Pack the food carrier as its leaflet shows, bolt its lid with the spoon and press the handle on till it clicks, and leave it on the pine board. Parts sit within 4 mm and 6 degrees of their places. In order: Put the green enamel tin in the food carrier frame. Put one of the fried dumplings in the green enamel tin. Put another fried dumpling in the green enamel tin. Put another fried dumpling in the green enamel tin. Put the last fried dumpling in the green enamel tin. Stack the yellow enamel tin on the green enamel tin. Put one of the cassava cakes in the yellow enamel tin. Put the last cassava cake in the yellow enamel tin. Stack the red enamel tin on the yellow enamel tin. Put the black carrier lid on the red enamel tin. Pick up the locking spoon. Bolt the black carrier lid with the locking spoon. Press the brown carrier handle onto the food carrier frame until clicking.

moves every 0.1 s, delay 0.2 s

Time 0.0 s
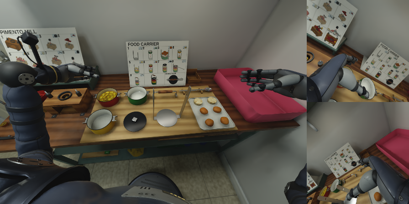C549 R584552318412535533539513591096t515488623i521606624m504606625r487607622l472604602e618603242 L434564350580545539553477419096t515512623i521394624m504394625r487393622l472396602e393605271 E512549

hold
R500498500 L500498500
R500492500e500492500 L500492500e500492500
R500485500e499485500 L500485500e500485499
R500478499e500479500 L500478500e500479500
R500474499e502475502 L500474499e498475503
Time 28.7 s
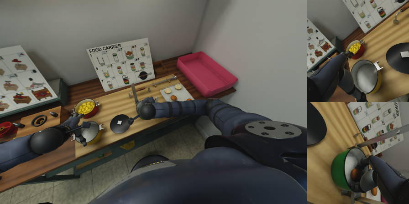C556 R498642331534592516457500590038t515520625i524573625m506571625r490542558l478540553e573603311 L413628292501600499544499410096t515535608i521372609m504371610r488371606l471379588e365553220 E481556

Rt499496500
R501500499t499495500
Rt499495500
Rt499494500
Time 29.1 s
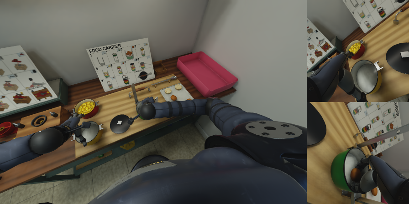C556 R498642331534593516457500590039t515519624i524575625m506572625r490542558l478540553e573602311 L413628291501600499544499410096t515535608i521372609m504371610r488371606l470379588e365553220 E481556

R501497499
R500493498
R498482498t498494501
R496472497
R495461496
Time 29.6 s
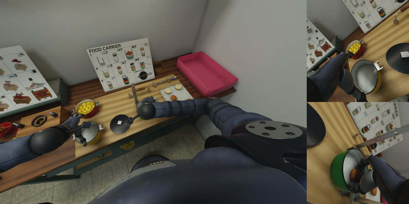C556 R498640331534593516457500590041t516518624i524575625m506572625r490542558l478540553e573602311 L413628291501600499544499410096t515535608i521372609m504371610r488371606l470378588e365553220 E481556

R496453498t499501500m500503500r500499502l500500501e485486516
R496455499t500504500i500501500l500499502e487463530
R498463500t501505500m500503500l500499504e492446537
R500469501r500500502e496443533
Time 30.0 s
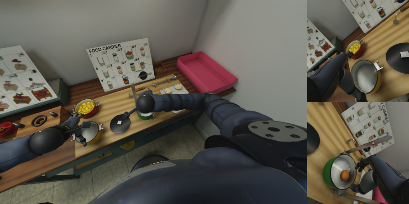C556 R496623330533593516456500590045t514513625i524575625m506573625r490541559l478540553e568599316 L413628292501600499544499410096t515535608i521372609m504371610r488371606l470378587e365553220 E481556

R501469500t501500500i500503500m500503500l501500504e495448525
R501459499r500500502l501499502e494443521
R500449500t500497500i500504500m500504500r500500502l500500502e493438517
R500444500t500497500i500503500m500503500e496439512
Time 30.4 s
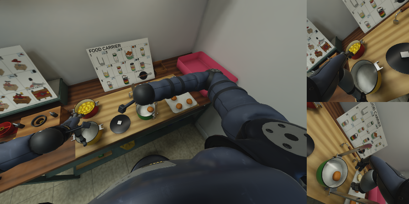C556 R496609330533593517456500590045t515517625i524577625m506576625r490541561l479539558e565576329 L413628291501600499544499410096t515535608i521372609m504371610r488371606l470378587e365553220 E481556

R501446500499500500500t500496500i500503500m500503500r500500502l500500501e501444507
R505454501497498501500t500496500i500504500m500504500e513450501
R510464503495495503500i500503500r500500502e528457495
R517478505493492506500t500496500i500504500m500504500e544474489
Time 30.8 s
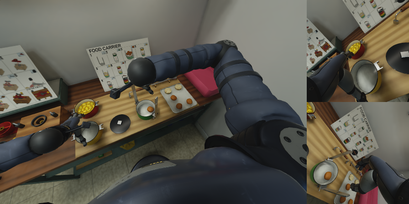C556 R496586330533593516456500590052t515513625i524580625m506580625r490541563l478539559e564551334 L413628292501600499544499410096t515535608i521372609m504371610r488371606l470378587e365552220 E481556

R524491506491489508500m500503500r500500502e557495483
R527497507490488510500
R527499507490487510500
R527500507489487509500
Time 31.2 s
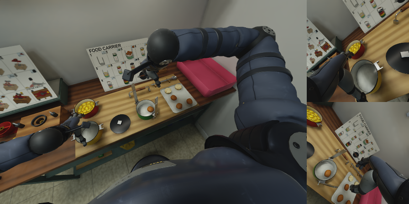C556 R504578332523597509444505583060t514509625i524585625m506585625r490541565l478539559e581539330 L413628292501600499544499410096t515535608i521372609m504371610r488371606l470378587e365553220 E481556

R526500507489487509500
R526500508489487510500
R526500508489487510500
R527502508489488510500
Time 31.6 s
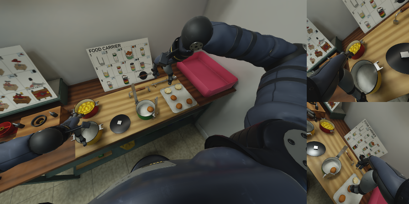C556 R514578334508600497428508569061t514509625i524585625m506585625r490541566l478539559e604545318 L413628292501600499544499410096t515535608i521372609m504371610r488371606l470378587e365553220 E481556

R526506507490488509500
R524516507491488509500
R522527507491489509500
R522540507491489508500
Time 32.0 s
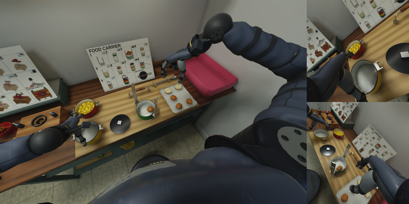C556 R525580337496598482416507554061t514509625i524585625m506585625r490541566l478539559e618548304 L413628292501600499544499410096t515535608i521372609m504371610r488371606l470378587e365553220 E481556

R521549506492490507500
R520553506492490507500
R519553506492490507500
R519553506492490507500e495512506
